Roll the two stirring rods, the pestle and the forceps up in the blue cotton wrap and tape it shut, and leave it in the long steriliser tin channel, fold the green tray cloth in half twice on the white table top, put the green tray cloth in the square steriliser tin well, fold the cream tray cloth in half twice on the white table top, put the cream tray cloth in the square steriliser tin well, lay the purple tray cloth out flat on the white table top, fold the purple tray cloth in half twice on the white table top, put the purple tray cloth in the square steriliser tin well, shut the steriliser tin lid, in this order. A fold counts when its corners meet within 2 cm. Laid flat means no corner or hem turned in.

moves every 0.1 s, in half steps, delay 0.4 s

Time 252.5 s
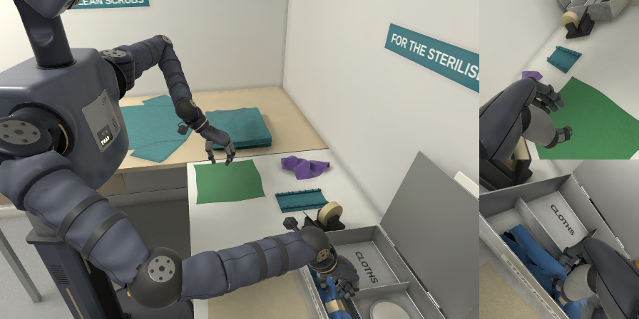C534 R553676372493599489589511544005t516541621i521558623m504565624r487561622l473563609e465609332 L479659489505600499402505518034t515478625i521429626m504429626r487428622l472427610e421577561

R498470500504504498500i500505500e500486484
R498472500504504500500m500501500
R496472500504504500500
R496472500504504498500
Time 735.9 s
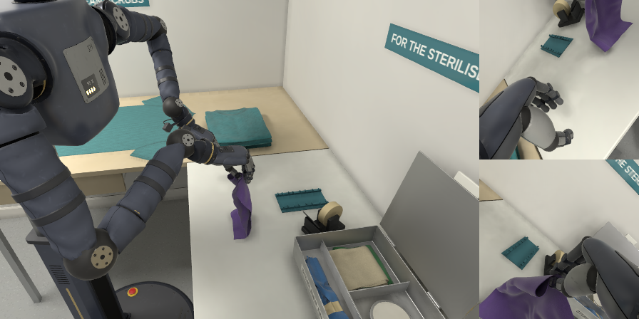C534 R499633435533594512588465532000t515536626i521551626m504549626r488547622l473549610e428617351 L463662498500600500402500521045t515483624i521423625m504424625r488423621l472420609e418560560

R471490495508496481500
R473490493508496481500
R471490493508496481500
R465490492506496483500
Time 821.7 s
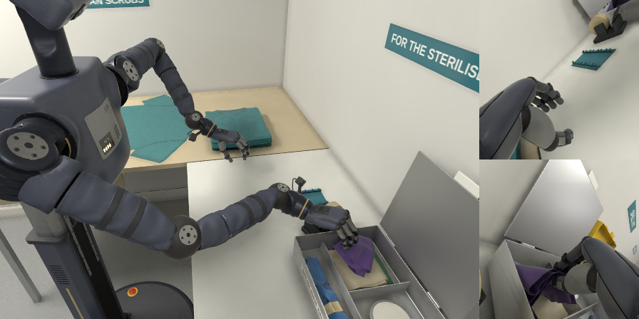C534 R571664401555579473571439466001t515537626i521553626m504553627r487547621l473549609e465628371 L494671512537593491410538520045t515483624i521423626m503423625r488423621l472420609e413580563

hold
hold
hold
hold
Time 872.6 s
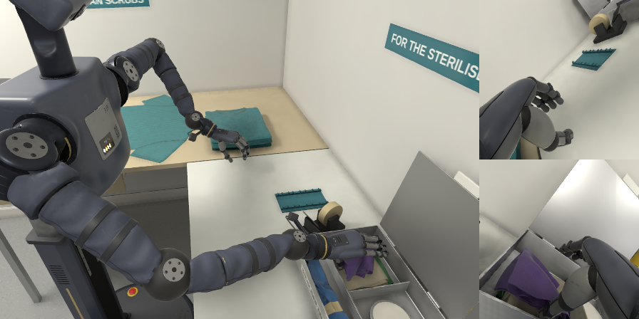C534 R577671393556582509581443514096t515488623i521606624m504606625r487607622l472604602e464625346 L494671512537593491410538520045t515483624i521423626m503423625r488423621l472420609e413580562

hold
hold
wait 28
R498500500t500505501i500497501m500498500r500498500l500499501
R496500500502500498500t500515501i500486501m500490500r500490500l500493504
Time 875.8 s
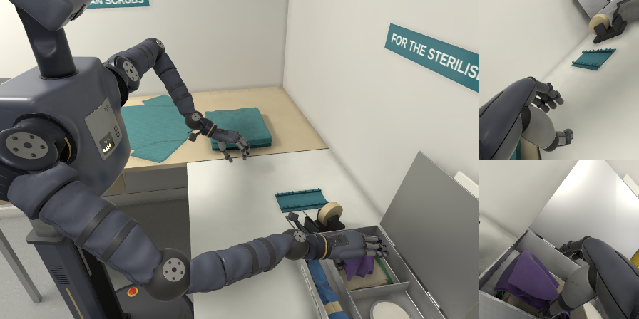C534 R577671393556582509581443514096t515488623i521606624m504606625r487607622l472604602e464625346 L494671512537593491410538520045t515483624i521423626m503423625r488423621l472420609e413580562

R496500498502500496500t500515501i500485501m500488500r500488500l500491504
R496500498t500506500i500488500m500488500r500490499l500490505
R496500498500500496500t500504500i500496500m500495500r500496500
R496500498m500495500r500496500
R496500498502500498500t500507500i500498500m499500500r500493500l500495502
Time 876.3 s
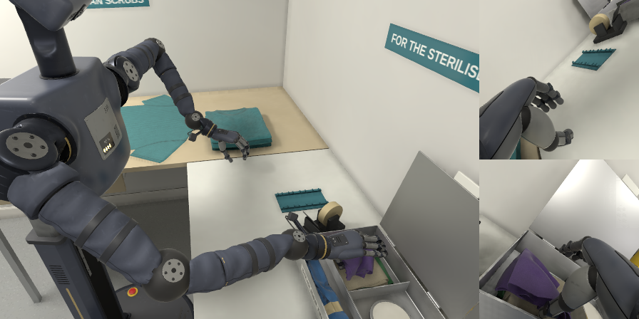C534 R577671394557582510581442514094t515494624i521601625m504603625r487604622l472602604e463626345 L494671512537593491410538520045t515483624i521423626m503423625r488423621l472420609e413580562

R496500498t500501500i500500499m500497500r500497500l500499500
R496502498500500498500i500501500r500499500e498502498
R498500498500500496500i500501500e498500498
Re498500498
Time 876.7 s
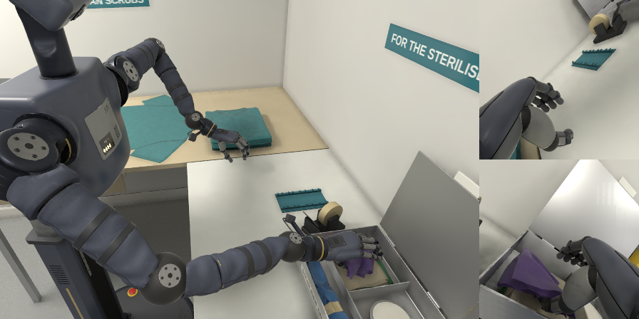C534 R576671393559580510579440514073t515503624i521589626m504592625r487594622l472592608e461628345 L494671512537593491410538520045t515483624i521423626m503423625r488423621l472420609e413580562

hold
hold
hold
R498500498t500509500i500491500m500492500r500492500l499495500
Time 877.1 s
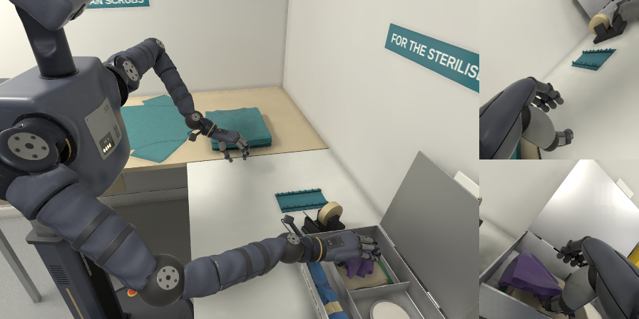C534 R575671393560579510578439514070t515504624i521590625m504590625r487590622l473588609e460628345 L494671512537593491410538520045t515483624i521423626m503423625r488423621l472420609e413580563

R496500498500500498500t500513500i500488500m500488500r500488500l499491500
R494500499502500496500t500512500i500488500m500488500r500488500
R494500499502500496500t500501500i500499500m500499500r500494500
R494500499502500496500t500505500i500497500m500499500r500495500l500497499
R494500501t500503500i500497500m500497500r500497500l500498499
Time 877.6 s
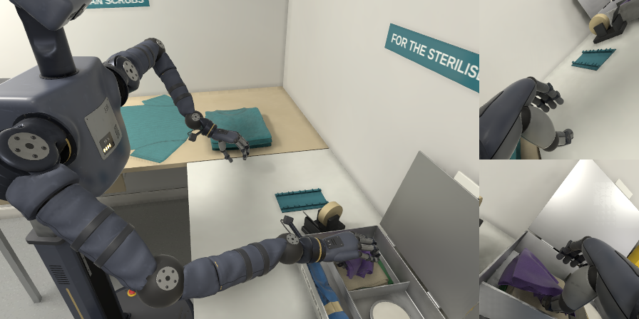C534 R575671393561579510578438514062t515508624i521585625m504585625r487586622l473584611e460628344 L494671512537593491410538520045t515483624i521423626m503423625r488423621l472420609e413580563

R494500499500500496500
R496500498500500496500m500499500r500496500l500497500
R494502499502500496500t500507499i500496500m500499500r500495500l500496500
Rt500502500i500499500
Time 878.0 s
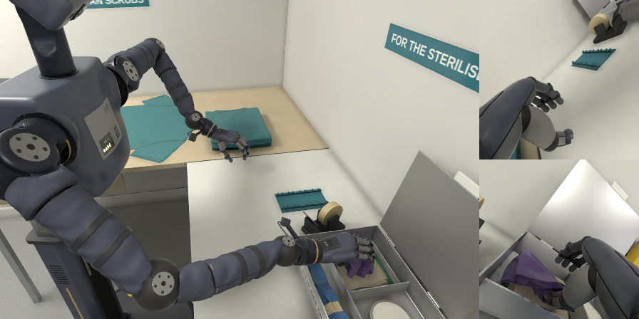C534 R574671393563577511576436513047t515516624i521578625m504579625r487576622l473577609e458631344 L494671512537593491410538520045t515483624i521423626m503423625r488423621l472420609e413580563

R500500500500500498500t500506499i500497499m500497499r500497500l500497500
R506500501500500498500t500497500i500502500m500499500r500504500l500504500
R512502503500500498500
R512500503502500496500
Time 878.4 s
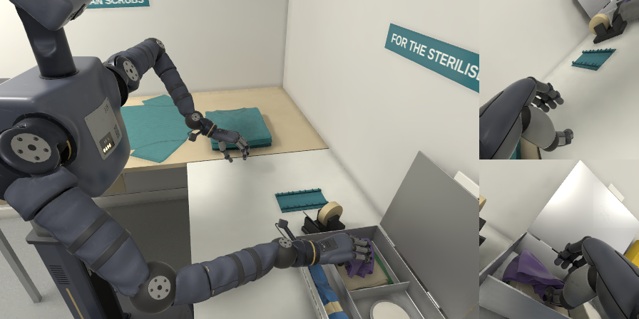C534 R572672392565575511574434513038t515521624i521573625m504576625r487571622l473573609e456633344 L494671512537593491410538520045t515483624i521423626m503423625r488423621l472420609e413580563

R508498503
R502502500500500500500
hold
hold
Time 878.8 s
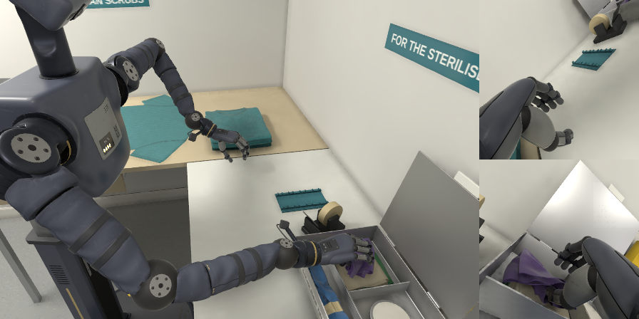C534 R574671393566574511573433513039t515520624i521574625m504574625r487574622l473576609e456634346 L494671512537593491410538520045t515483624i521423626m503423625r488423621l472420609e413580563

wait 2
R498500500t500505500i500495500m500495500r500494500l500495500
R496500498
R494500499i500495500m500495500r500494500l500495500
R494500499t500503500i500495500m500495500r500494500l500495500
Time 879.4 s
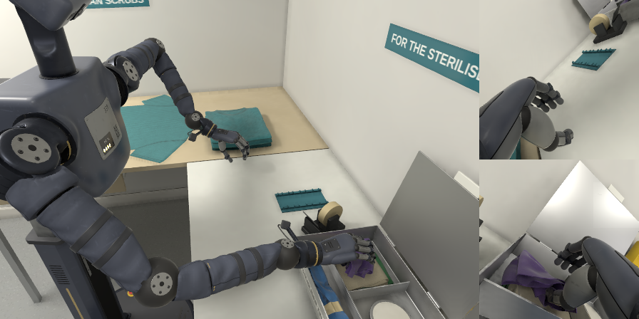C534 R575672393567573512572432513040t515519624i521574625m504574625r487575622l473577609e456634348 L494671512537593491410538520045t515483624i521423626m503423625r488423621l472420609e413580563

R494500499500500502500t500503500i500495500m500495500r500494500l500495500
R494500499i500495500m500495500r500494500l500495500
R496500498t500503500i500495500m500495500r500494500l500495500
R496502498t500503500i500495500m500495500r500494500l500495500
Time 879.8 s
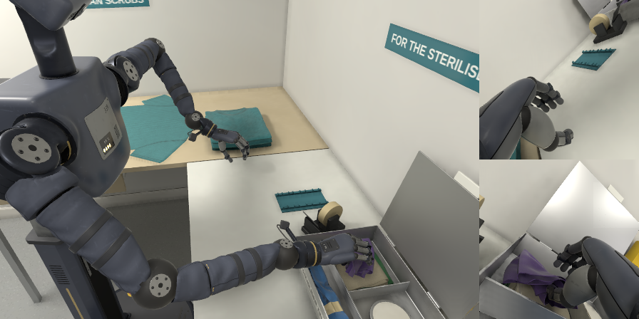C534 R574672393567573512572432512031t515524624i521569625m504569625r487568622l473571609e456635347 L494671512537593491410538520045t515483624i521423626m503423625r488423621l472420609e413580563

R496500498t500504500i500495500m500495500r500494500l500495500
R494500499498500500500t500504500i500495500m500495500r500494500l500495500
R494500501498500502500t500504500i500495500m500495500r500494500l500495500
R496500498t500504500i500494500m500495500r500494499l500495500
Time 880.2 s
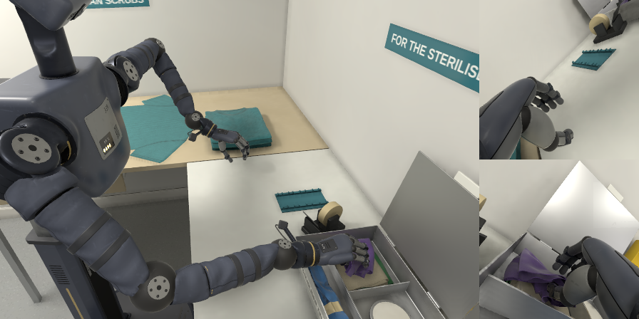C534 R573672393566574512573433512021t515527624i521563625m504563625r487561622l473565609e455634346 L494671512537593491410538520045t515483624i521423626m503423625r488423621l472420609e413580563

R498500498t500504500i500494500m500495500r500494499l500495500
Rt500505500i500494500m500495500r500495500l500495500
Rt500505500i500494499m500495500l500495500
Rt499505500i500494498m500495500l500495500
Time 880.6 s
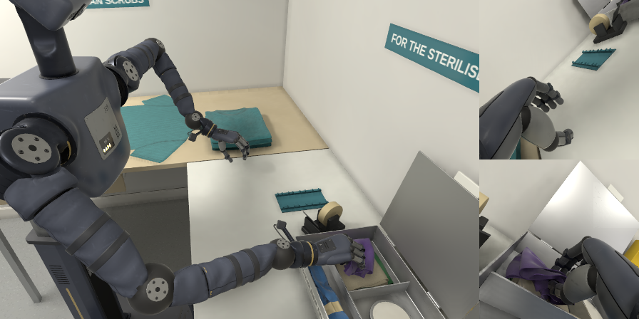C534 R572672393566575511574433513011t515531624i521557626m504557625r487553622l472559609e455634344 L494671512537593491410538520045t515483624i521423626m503423625r488423621l472420609e413580563

Rt500506500m500495500l500496500
Rt500504499i500497499m500498499
Rt501510497i499495498m500497497
Rt501514496i499492497m500495497
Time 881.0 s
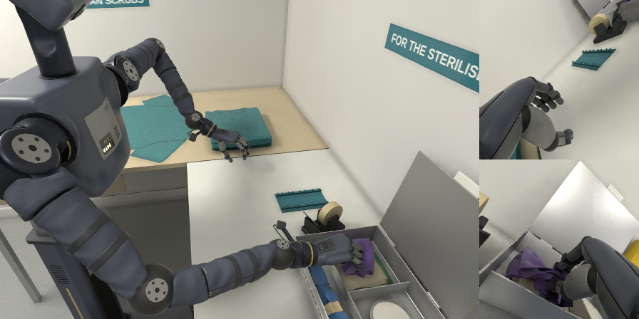C534 R572672392565575511574434513002t515534625i521552626m504551626r487548622l472553609e455634344 L494671512537593491410538520045t515483624i521423626m503423625r488423621l472420609e413580563

Rt501513496m500495498
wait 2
R502488502500500502500
R506480501499500506500
R508476499499500510500
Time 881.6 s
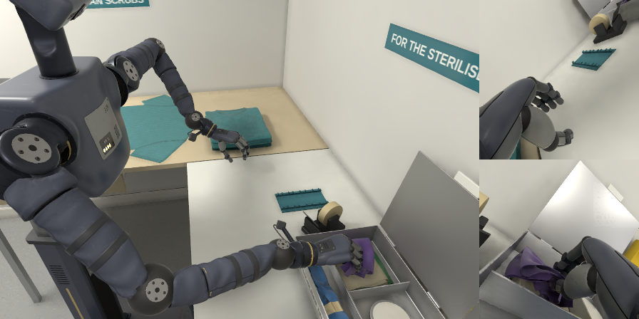C534 R572672392565575511574434513001t515535625i522551626m503551626r487547622l472549609e455634344 L494671512537593491410538520045t515483624i521423626m503423625r488423621l472420609e413580563

R508474501499500510500
R508474501499500510500
R506474501497500510500
R506474501497500510500
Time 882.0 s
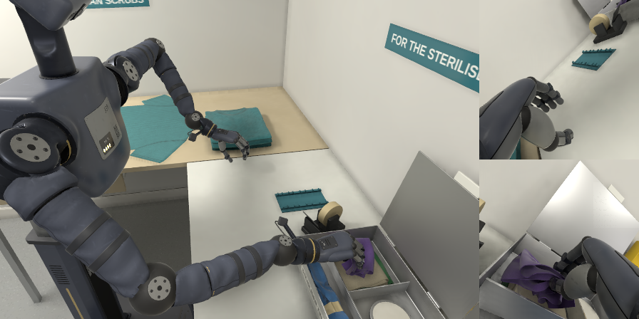C534 R572669393563577511576436513001t515534625i522551626m503550626r487547622l472549609e457632343 L494671512537593491410538520045t515483624i521423626m503423625r488423621l472420609e413580563

R508476501499500510500
R508476501499500508500
R506480499499500506500
R502488500498500504500
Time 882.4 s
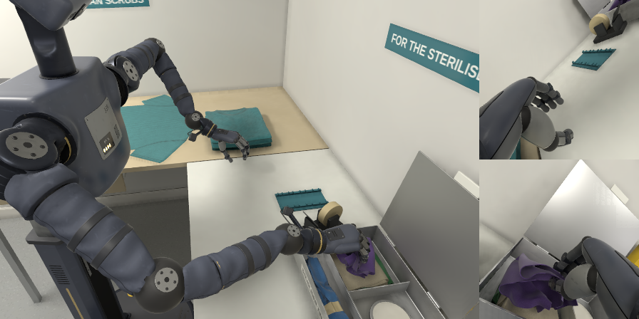C534 R574664393557581510580442514001t515534625i522551626m503550626r487547622l472549609e462624339 L494671512537593491410538520045t515483624i521423626m503423625r488423621l472420609e413580563

hold
hold
hold
hold
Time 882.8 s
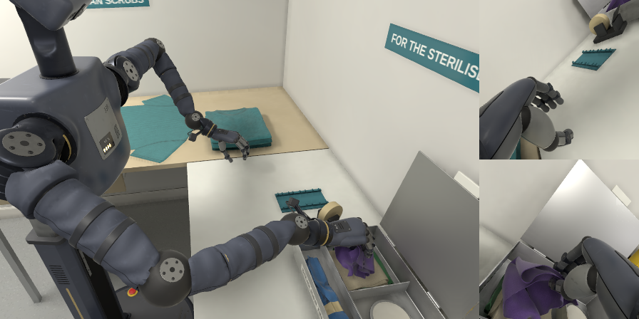C534 R575660393552585509583447514001t515534625i522551626m503550626r487547622l472549609e466617338 L494671512537593491410538520045t515483624i521423626m503423625r488423621l472420609e413580563

hold
R502490502500500504500
R506482501499500508500
R506478501497500510500
R506478503497500512500
R506476503497500512500e520454502
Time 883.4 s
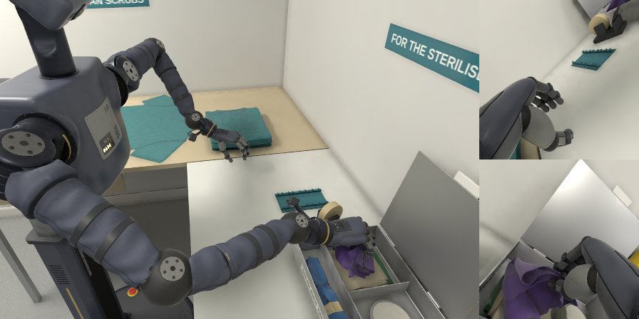C534 R575659393552585509584448514001t515534625i522551626m503550626r487547622l472549609e466617338 L494671512537593491410538520045t515483624i521423626m503423625r488423621l472420609e413580563

R506476501499500512500
R506474501499500512500
R502474502497498512500
R500470502497500512500
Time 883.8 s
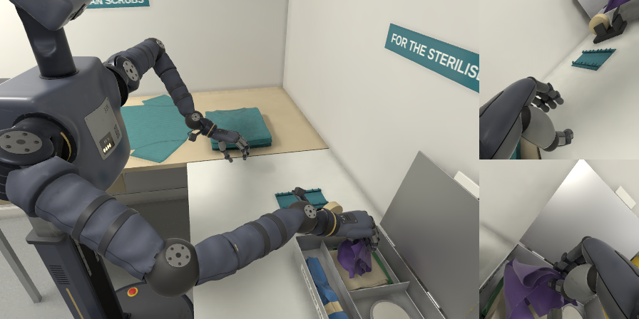C534 R576655393545589507588455515001t515534625i522551626m503550626r487547622l472549609e469610338 L494671512537593491410538520045t515483624i521423626m503423625r488423621l472420609e413580563

R498470500497500512500
R496468498497500510500
R494468497499500510500
R494468499499500510500
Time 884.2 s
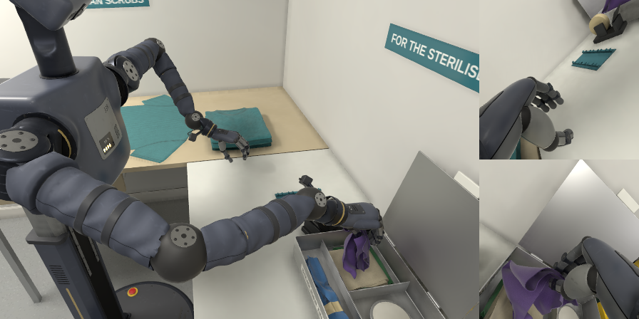C534 R577649394536593506592463516001t515534625i522551626m503550626r487547622l472549609e473601339 L494671512537593491410538520045t515483624i521423626m503423625r488423621l472420609e413580562

R496472498499500510500
R498484500499500506500
hold
hold
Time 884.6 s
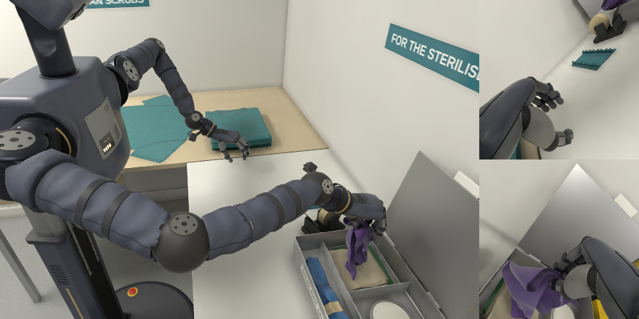C534 R576643394529596505594471516001t515534625i522551626m503550626r487547622l472549609e475595339 L494671512537593491410538520045t515483624i521423626m503423625r488423621l472420609e413580562

hold
hold
hold
hold
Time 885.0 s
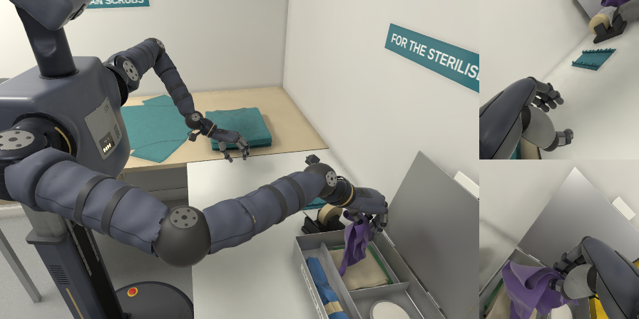C534 R575640394525597504595475516001t515534625i522551626m503550626r487547622l472549609e476592339 L494671512537593491410538520045t515483624i521423626m503423625r488423621l472420609e413580562

hold
hold
hold
hold
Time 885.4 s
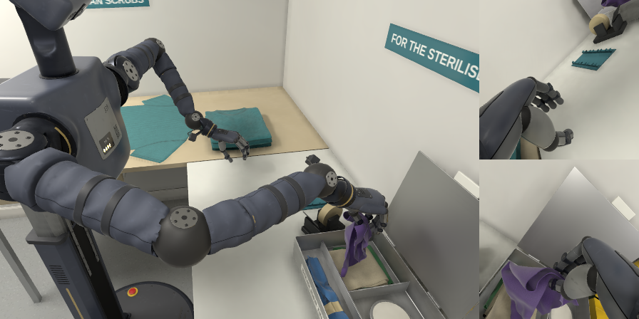C534 R575640394525597504595475516001t515534625i522551626m503550626r487547622l472549609e476592339 L494671512537593491410538520045t515483624i521423626m503423625r488423621l472420609e413580562

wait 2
R500500496 L502500498 B500500501
R497500494 L502500496 B500500503
R497500492 L504500496 B500500506
R499498492500502500500 L503498494500502500500 B500500508
R499498488e499492492 L505498493 B500500510
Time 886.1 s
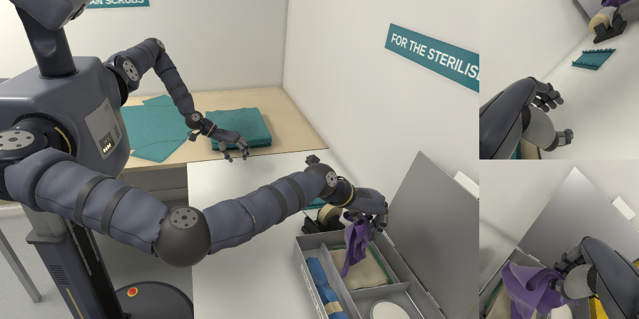C534 R575640394525597504595475516001t515534625i522551626m503550626r487547622l472549609e476592339 L494671512537593491410538520045t515483624i521423626m503423625r488423621l472420609e413580562

R496498482500502500500 L509500489500502500500 B500500513
R496500476500504500500 L511500487500504500500 B500500515
R495502470500506500500 L514500482500506500500 B500500516
R494500464500506500500 L516500480500506500500 B500500517
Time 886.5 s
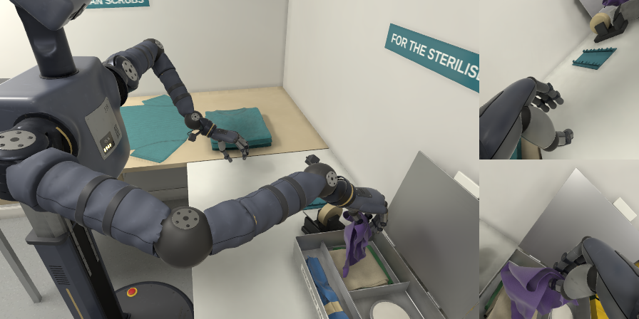C534 R575640395525597504595475517001t515534625i522551626m503550626r487547622l472549609e476592339 L493671513537593492409538519045t515483624i521423626m503423625r488423621l472420609e412581563

R494500458500506500500 L518500478500506500500 B500500519
R493500456500506500500 L520500476500506500500 B500500520
R493500452500508500500 L523498473500506500500 B500500521
R493498448500508502500 L525498471500508500500 B500500522
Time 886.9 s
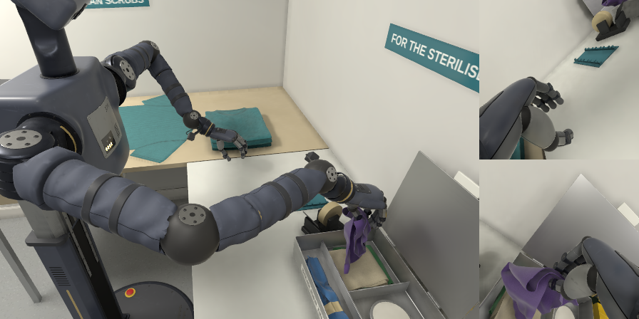C534 R576640398525597505595474519001t515534625i522551626m503550626r487547622l472549609e479592339 L492671515537593492409538518045t515483624i521423626m503423625r488423621l472420609e407583564

R492500446500508502500e484492463 L525500471500508500500 B500500523
R492500445500508500500 L525500469500508500500 B500500524
R492498443500508500500 L525500467500508500500 B500500524
R490500441500508500500 L527498467500508500500 B500500523
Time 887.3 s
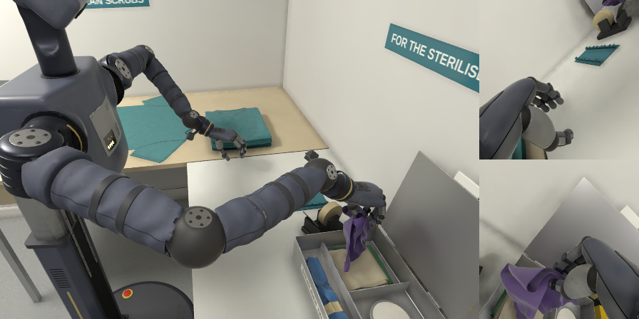C534 R576640400525597505595474519001t515534625i522551626m503550626r487547622l472549609e481592338 L491671516537593493409537517045t515483624i521423626m503423625r488423621l472420609e401587564

R492500439500508500500 L529500467500510500500 B500500522
R492500439500510500500 L529500467500510498500 B500500522
R492500443500510500500 L529500467500508500500 B500500522
R492500445500508502500e482492466 L527500469500508500500 B500500521
